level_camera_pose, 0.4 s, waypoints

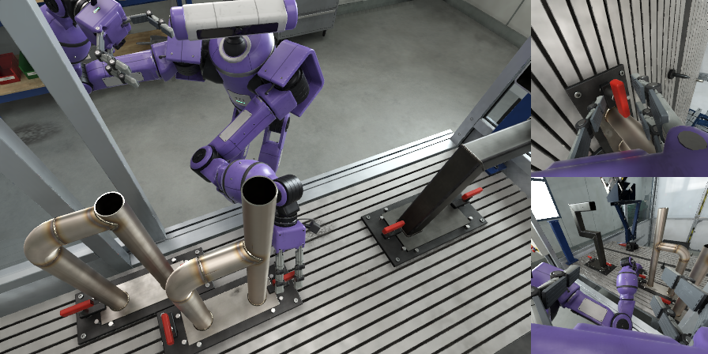R -241 395 612, 84 26 -47, -53 28 -80, 128. L 73 810 250, 3 81 -59, 33 -56 -76, 54. Camera 878, 2 81 58, 100 -3 0
R440599403584526453447528420128 L518702312503581441533444424054

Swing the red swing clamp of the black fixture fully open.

L518702312503581441533444424011
